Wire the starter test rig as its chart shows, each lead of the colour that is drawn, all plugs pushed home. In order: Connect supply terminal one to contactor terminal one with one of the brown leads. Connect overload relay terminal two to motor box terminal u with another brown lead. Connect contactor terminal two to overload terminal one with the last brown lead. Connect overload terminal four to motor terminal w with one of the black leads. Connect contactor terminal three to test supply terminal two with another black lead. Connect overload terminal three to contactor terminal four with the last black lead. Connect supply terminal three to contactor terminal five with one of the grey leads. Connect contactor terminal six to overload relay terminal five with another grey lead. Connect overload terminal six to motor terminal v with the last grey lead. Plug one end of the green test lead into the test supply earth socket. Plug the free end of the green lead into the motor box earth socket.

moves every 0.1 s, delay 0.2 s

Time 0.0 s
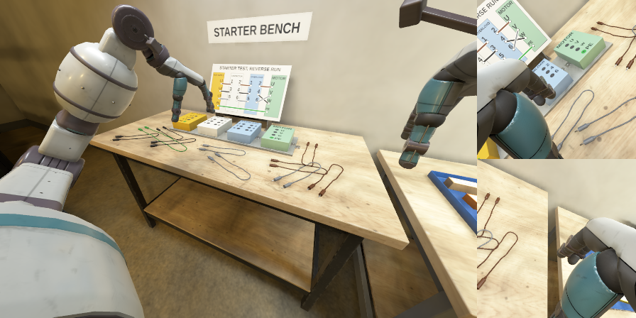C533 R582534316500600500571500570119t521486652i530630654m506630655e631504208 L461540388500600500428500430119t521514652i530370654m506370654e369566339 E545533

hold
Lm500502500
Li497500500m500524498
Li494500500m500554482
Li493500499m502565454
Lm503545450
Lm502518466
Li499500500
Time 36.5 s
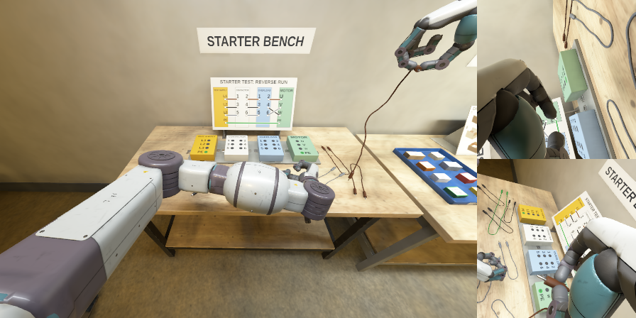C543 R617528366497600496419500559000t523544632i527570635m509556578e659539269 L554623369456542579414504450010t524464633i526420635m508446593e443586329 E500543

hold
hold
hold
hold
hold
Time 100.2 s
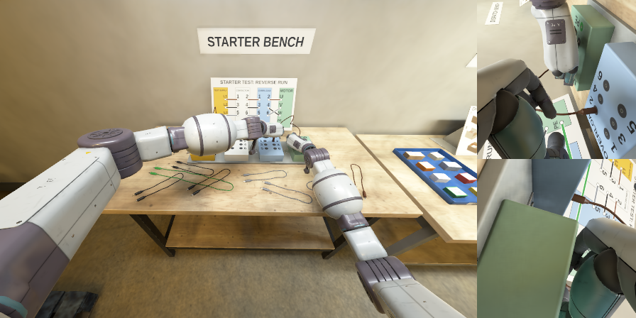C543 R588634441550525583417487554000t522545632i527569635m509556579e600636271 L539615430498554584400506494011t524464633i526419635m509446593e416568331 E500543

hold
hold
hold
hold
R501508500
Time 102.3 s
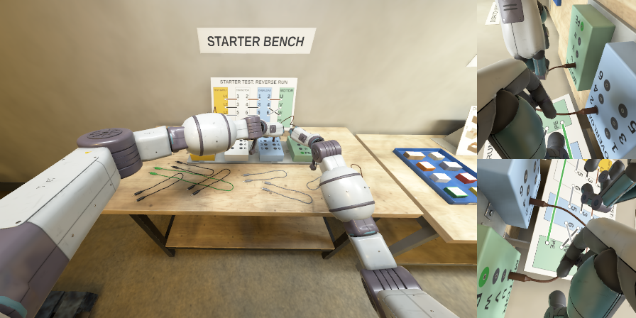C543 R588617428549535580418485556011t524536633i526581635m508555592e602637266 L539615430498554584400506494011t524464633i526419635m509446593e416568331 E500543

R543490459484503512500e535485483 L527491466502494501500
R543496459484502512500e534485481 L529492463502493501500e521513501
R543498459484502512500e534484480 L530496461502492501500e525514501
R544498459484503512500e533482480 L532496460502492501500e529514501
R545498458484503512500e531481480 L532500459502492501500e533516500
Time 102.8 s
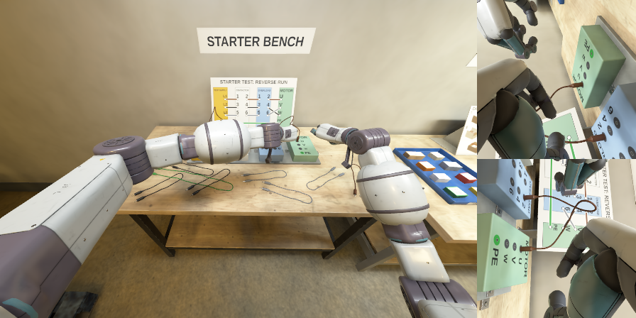C543 R607610407542563566424485563011t524536633i526581635m509555593e619630259 L551611414489552585401505484011t524464633i526419635m509446593e422574330 E500543

R544498458484502511500e529481480 L532500459502492501500e535514500
R544498459484502511500 L532501459502492501500e538513499
R544500459483503512500 L532501460502492501500e541512498
R543503461483503512500 L531502460503492501500e542512497
R539510465484503511500 L530505462502493501500e542512495
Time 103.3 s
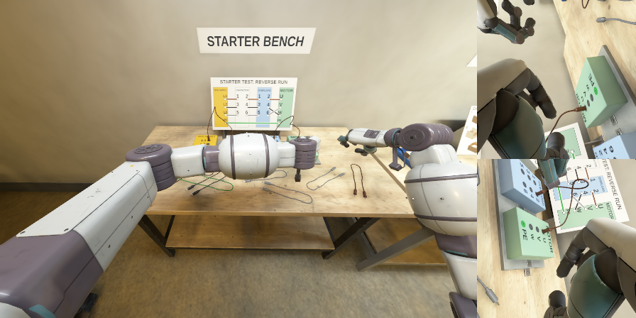C543 R626610387531582547428488569011t524536633i526581635m509555593e634621248 L564610396479550584404505473011t524464633i526419635m509446593e438581330 E500543

R533517471485502511500 L528511464502493502500e542514492
R526524478486502510500 L525514470502493502500e539513491
R520529484487502509500 L521518473502493501500e536514490
R515534488488502508500 L517521478502494501500e530514489
R512534490490502507500 L515522482502495501500e526514489
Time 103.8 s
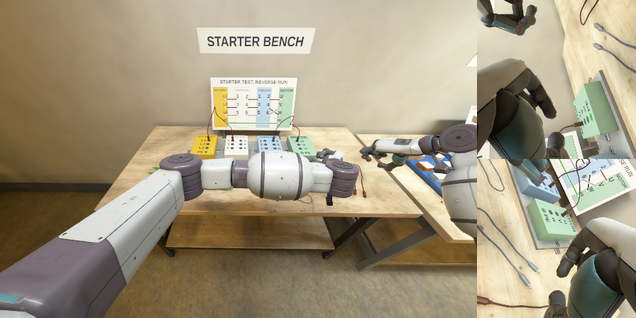C543 R643616369515596524433492574011t524536633i526581635m509555593e642615241 L578614377467546583408504461011t524464633i526419635m509446593e459587327 E500543

R511535491490502507500 L513524484501495500500e523519485
R511536491490501507500 L512527485501495500500e521531479
R511533493491501507500 L511526487501495501500e519529479
R509532493491501506500 L509525488501496501500
R505520496 L506514493
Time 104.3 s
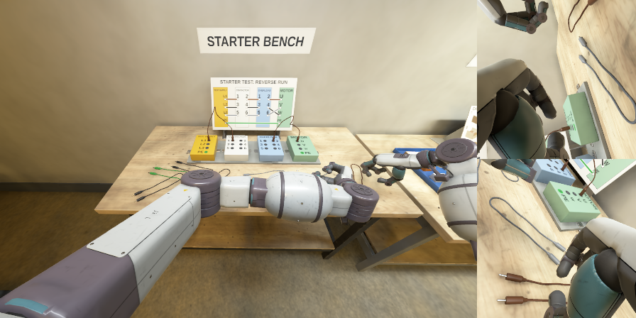C543 R649634363502600505436497577011t524536633i526581635m509555593e641616241 L586625368459544580412505453011t524464633i526419635m509446593e472597320 E500543

R502507499 L502506497
hold
L499500499500500500500
hold
R500501499500498500500
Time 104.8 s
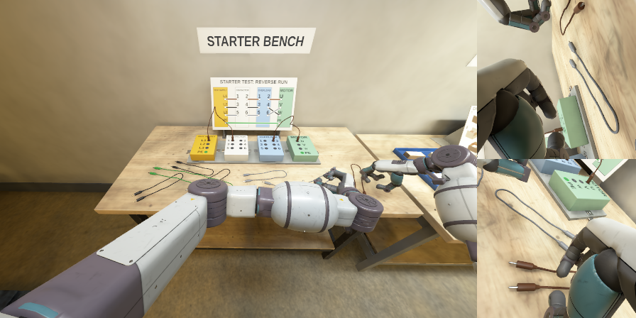C543 R651643361496600497437500578011t524536633i526581635m509555593e641616242 L588632364456543579414505449011t524464633i526419635m509446593e476602315 E500543

R498501497500493500500
R496502496500487500500
R495502495499484500500
R494503495499483500500
R494503494500482500500
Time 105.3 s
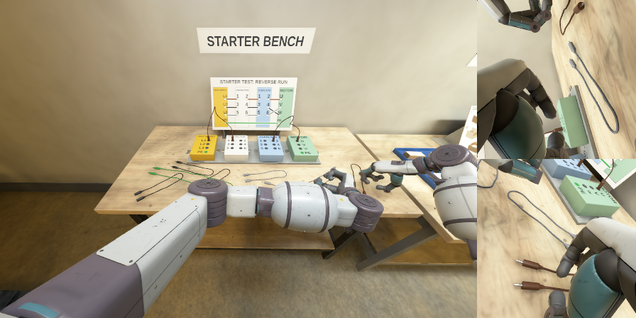C543 R650643360497600497428500569011t524536633i526581635m509555593e641615243 L588631364456542579414504449011t524464633i526419635m509446593e476602315 E500543

R494503494500482500500
R494503494499483501500
R495506496499486500500
R497513497499490500500
R498518498500494500500
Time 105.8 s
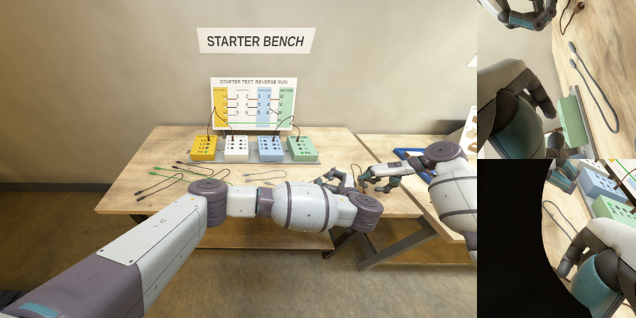C543 R648644357498600496412500547011t524536633i526581635m509555593e642612247 L588631364456542579414504449011t524464633i526419635m509446593e476602315 E500543

R499520499
R500517500
R500513500
R500508500
hold
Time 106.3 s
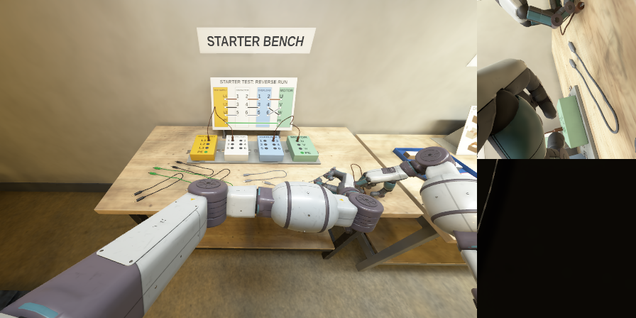C543 R647652356498600496407500538011t524536633i526581635m509555593e641613248 L588631364456542579414504449011t524464633i526419635m509446593e476602315 E500543

Ri499500501
hold
hold
hold
R500505501t500501500i500499501
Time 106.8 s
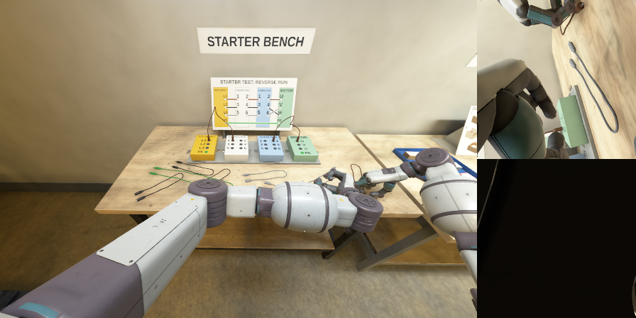C543 R647653356497600496407498538010t524537633i526580635m509555593e641613249 L588632365456542579414504449011t524464633i526419635m509446593e477603316 E500543

R500503501t500504501i500496501
hold
R501503500t500504500i500496500
Ri501495500
Rt500503500
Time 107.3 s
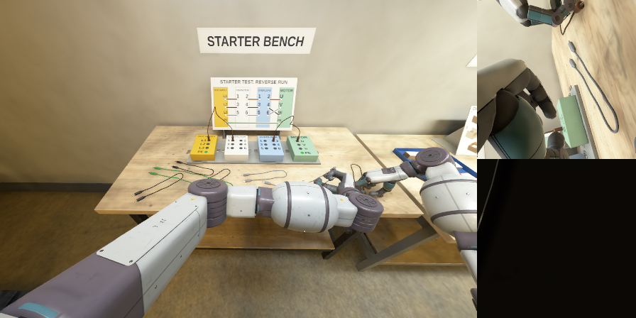C543 R647652356497600496407499538005t524540634i526576635m509555593e641613249 L588631364456542579414504449011t524464633i526419635m509446593e476602316 E500543

Rt500503500i500496501
Rt500504500i500496501
Rt500500499i500499501
Rt501503498i501497498m500500499
Rt501506497i501494496m500499496
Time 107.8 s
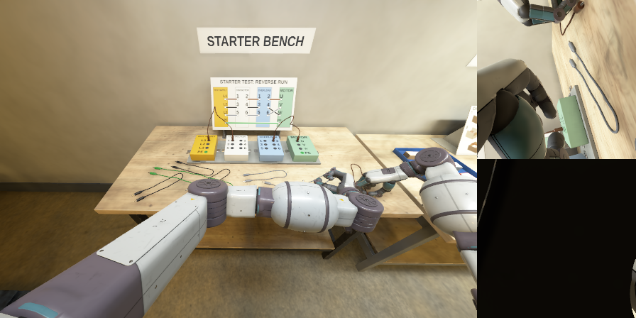C543 R647653356498600495408500538000t524543634i527570636m509555593e641613248 L588631364456542579414504449011t524464633i526419635m509446593e476602315 E500543

Rt501509496i501492495
Rm500500496
Rt501511495i502490495m500500496
Rm500500496
Rm500500496
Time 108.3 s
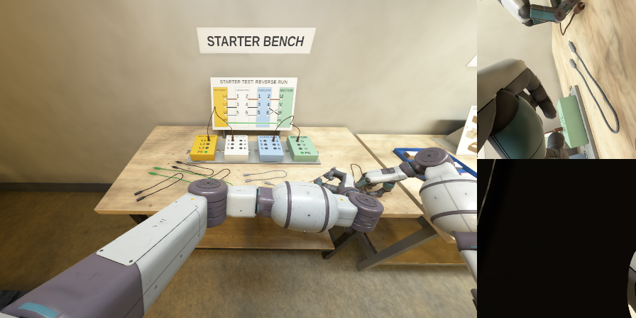C543 R647653356498600495408500538000t524543633i527570635m509554588e641613248 L588631364456542579414504449011t524464633i526419635m509446593e476602315 E500543

hold
Rm500500496
R501501500
Rm500501497
hold
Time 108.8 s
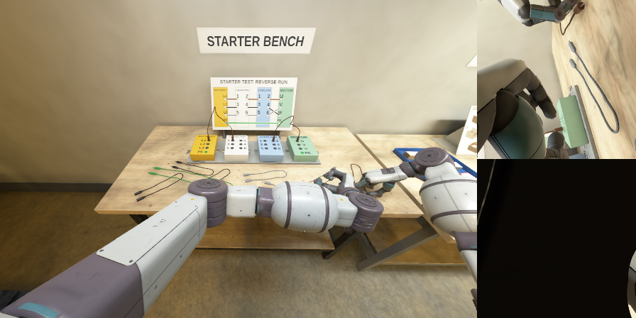C543 R647653356498600495408500538000t524543633i527570636m509554582e641613248 L588631364456542579414504449011t524464633i526419635m509446593e476602315 E500543

hold
Rt501505498i501495497
Rt500500501i500499500m500499501
Rt500499500i500501500
Rt500499500
Rt500498500i500502500
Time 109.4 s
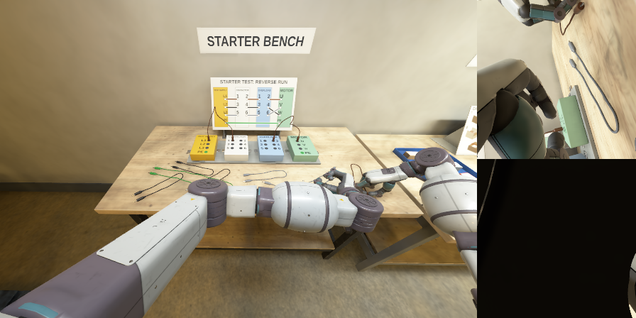C543 R647653356498600495408500538000t524543633i527570636m509555580e641613248 L588631364456542579414504449011t524464633i526419635m509446593e476602315 E500543

Rt500498500i500502500
Rt500495500i499505500
Rt500497500i499505500m500500506
Rt500499500m500500508
Rm500500508
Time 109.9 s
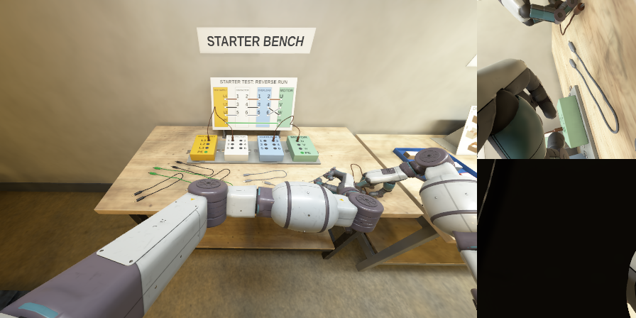C543 R647653356498600495408500538005t524539633i527574636m509554581e641613248 L588631364456542579414504449011t524464633i526419635m509446593e476602315 E500543

R500499500m500500506
R500498500m500500504
hold
hold
R500501500m500501501
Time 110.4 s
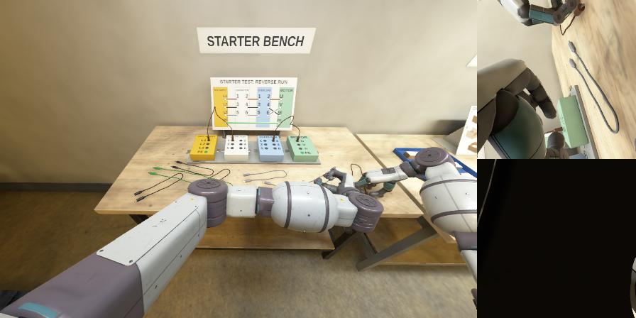C543 R647653356498600495408500538006t523539633i526577636m509554592e641613248 L588631364456542579414504449011t524464633i526419635m509446593e476602315 E500543

R500504500
hold
R500503500i500500499
Rt501500500
hold
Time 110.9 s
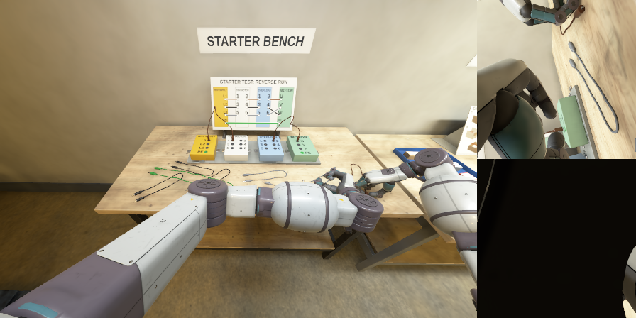C543 R647654356498600495408500538006t523539633i526577636m509555593e641613248 L588632364456542579414504449011t524464633i526419635m509446593e476602315 E500543

hold
hold
R500502500
R500504500
hold
hold
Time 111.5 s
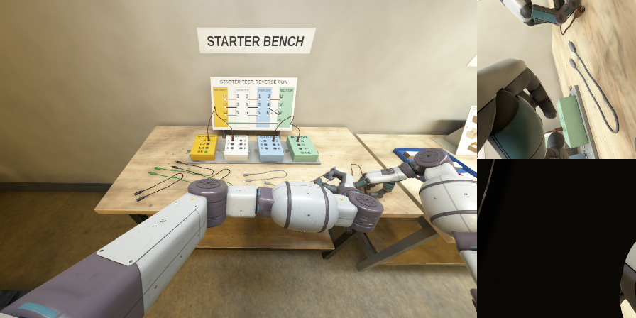C543 R647654356498600495408500538006t524539633i526577635m509555593e641613248 L588631364456542579414504449011t524464633i526419635m509446593e476602315 E500543

Ri500500501
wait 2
R500502499t500501500
Rt500504501i500496501
Rt500504500
R500502500t500504500i501495500
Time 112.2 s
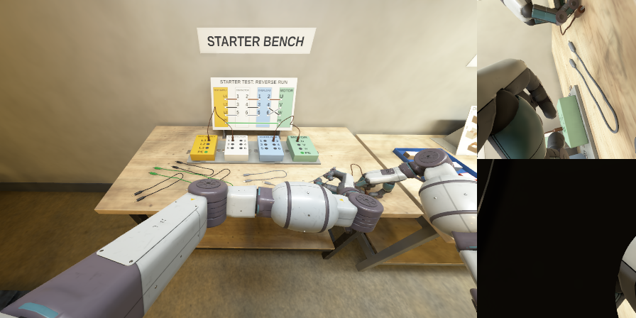C543 R647654356498600495408500538006t524539633i527576635m509555593e641613248 L588632364456542579414504449011t524464633i526419635m509446593e476602315 E500543

R500502500t500503500i501495500
Rt500500499i500499499
Rt500504498i500496498m500500497
Rt501507496i501493496m500499496
Rt501508496m500499496
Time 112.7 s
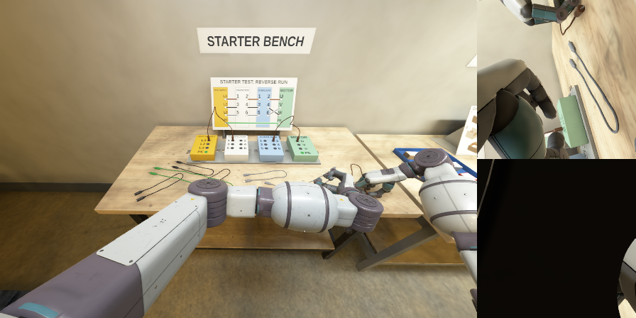C543 R647654356498600495408500538000t524543633i527571635m509555593e641613248 L588631364456542579414504449011t524464633i526419635m509446593e476602315 E500543

Rt501509496i501492496m500500496
Rm500500496
Rt501508497m500500496
Rm500500496
R500497500
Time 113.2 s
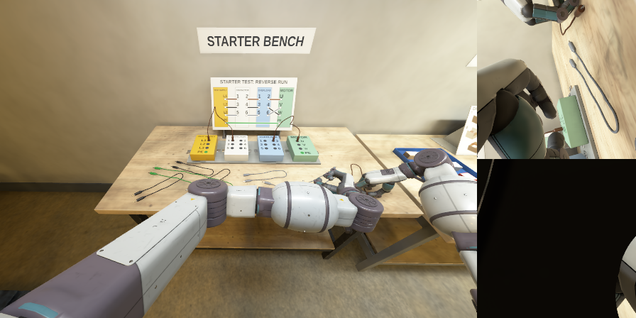C543 R647654356498600495408500538000t524545632i527571634m509554587e641614248 L588631364456542579414504449011t524464633i526419635m509446593e476602315 E500543

R500489500m500500496
R498477501500501500500
R494466501
R489457502500502500500t502508497m500501498
R485450502500503500500
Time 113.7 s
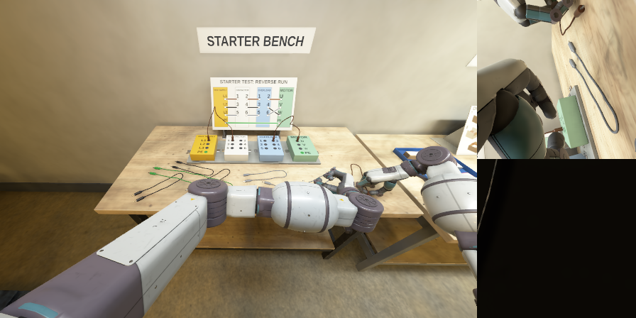C543 R647652356498600495408500538000t524545632i527571634m509554581e642612248 L588632364456542579414504449011t524464633i526419635m509446593e476602315 E500543

R480447503500504500500e510485503
R475449504499503501500e513481502
R470453505499503501500e509484506
R467455506500503501500
R464455506500503501500
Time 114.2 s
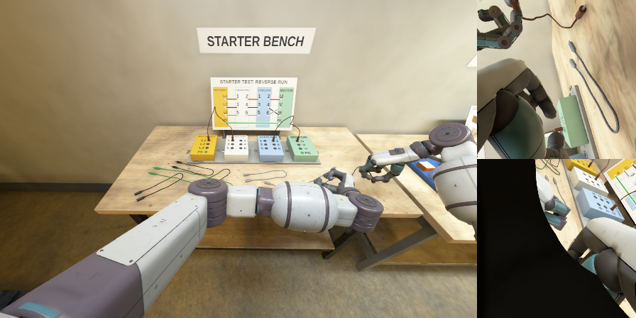C543 R639628357499600496410501543000t524545632i527571634m509555579e646606249 L588632364456542579414504449011t524464633i526419635m509446593e476602315 E500543

R464455506500503501500e504485512
R464456506500504501500e508479511
R465456505500504500500e505481515
R464457505500503501500e498489521
R463457506500503501500
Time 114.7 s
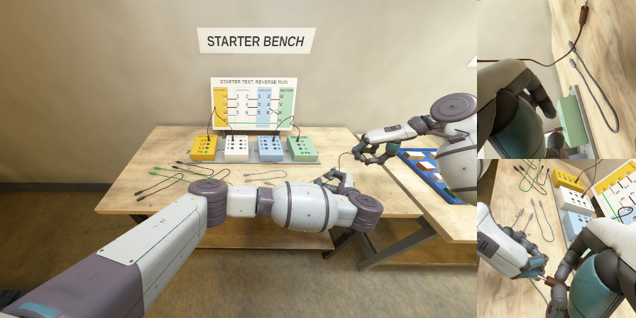C543 R622606360498600495412501548000t524545632i527571634m509555579e649599255 L588632364456542579414504449011t524464633i526419635m509446593e476602315 E500543

R462457507500503501500
R461458507500503501500e500478523
R461458506500503501500e501475523
R463457505500504500500
R463461506500503501500
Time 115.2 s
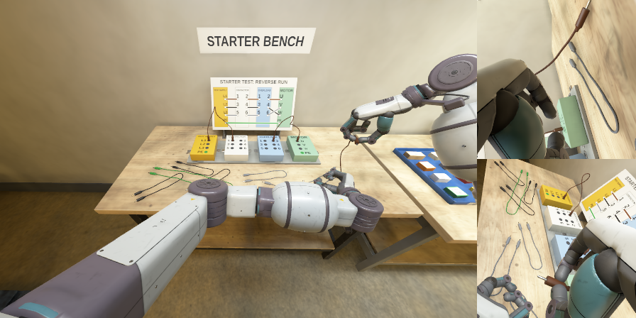C543 R603583363498600495415501553000t524545632i527571634m509555579e647591267 L588632364456542579414504449011t524464633i526419635m509446593e476602315 E500543

R465463507501503501500e491481527
R471470505e498477518
R480477502500502500500e499481512
R486484501500501501500e496491511
R488486502500501501500
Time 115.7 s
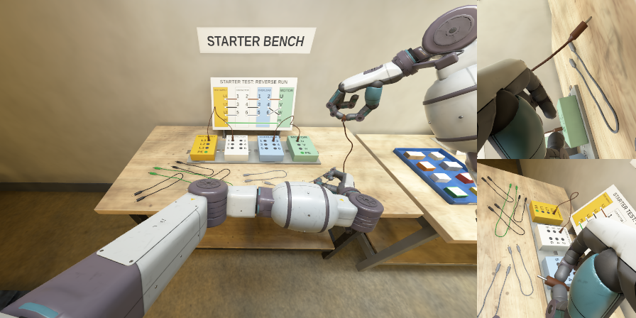C543 R584562366498600495418501558000t524545632i527571635m509555579e645580280 L588632364456542579414504449011t524464633i526419635m509446593e477602315 E500543

R488487503501501501500
R488487503
R490489501500501500500
L500500500
R499498500
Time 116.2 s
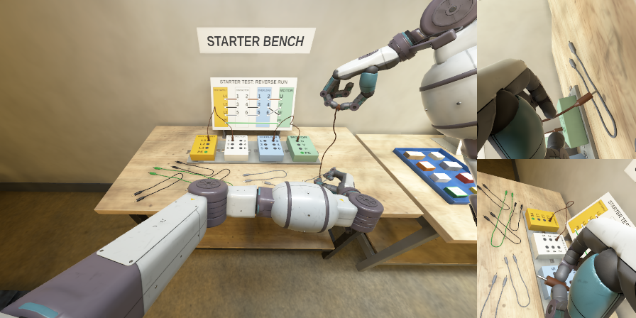C543 R577554368497600496419500559000t524545632i527571635m509555579e642576286 L588632364456542579414504449011t524464633i526419635m509446593e476602315 E500543

hold
hold
hold
hold
hold
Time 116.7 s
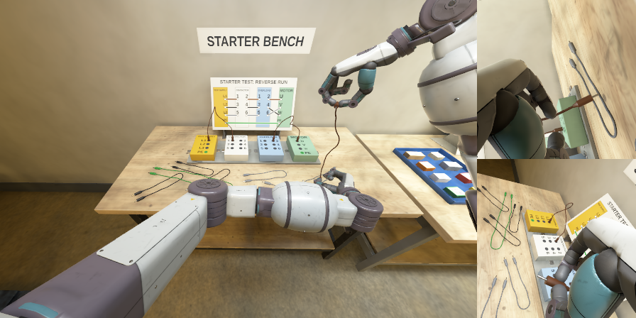C543 R576553368497600495420500560000t524545632i527571635m509555579e641576288 L588632365456542579414504449011t524464633i526419635m509446593e476602315 E500543

hold
hold
hold
hold
hold
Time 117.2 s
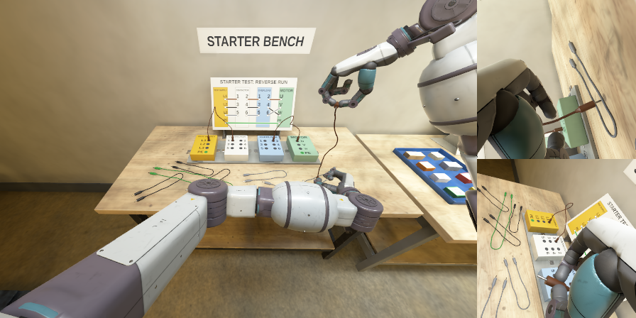C543 R576553368497600495420500560000t524545632i527571635m509555579e641576288 L588632365456542579414504449011t524464633i526419635m509446593e476602315 E500543

hold
hold
hold
hold
hold
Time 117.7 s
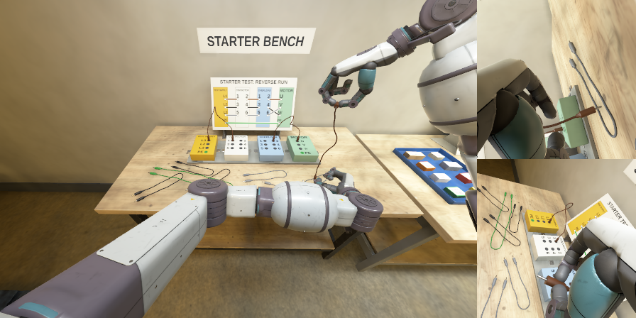C543 R576553368497600495420500560000t524545632i527571635m509555579e641576288 L588632365456542579414504449011t524464633i526419635m509446593e476602315 E500543

hold
hold
hold
hold
hold
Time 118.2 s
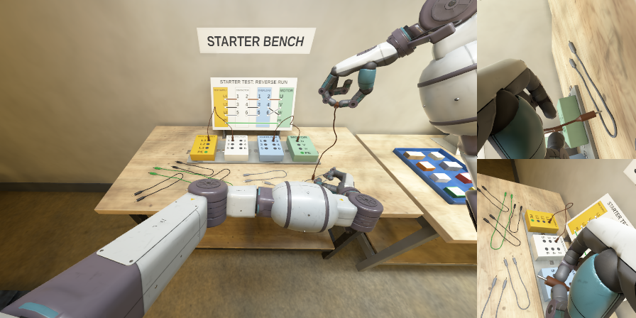C543 R576553368497600495420500560000t524545632i527571635m509555579e641576288 L588632365456542579414504449011t524464633i526419635m509446593e476602315 E500543

hold
hold
hold
hold
hold
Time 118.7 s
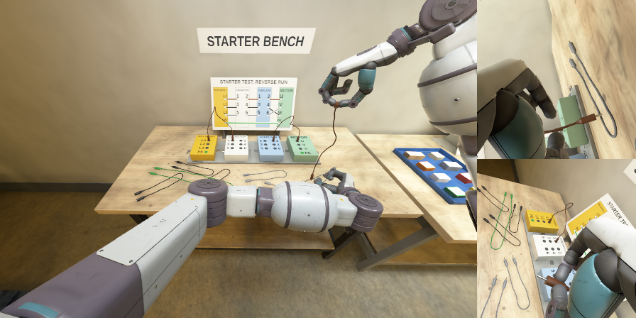C543 R576553368497600495420500560000t524545632i527571635m509555579e641576288 L588632365456542579414504449011t524464633i526419635m509446593e476602315 E500543

hold
hold
hold
hold
R503500493 L503511504
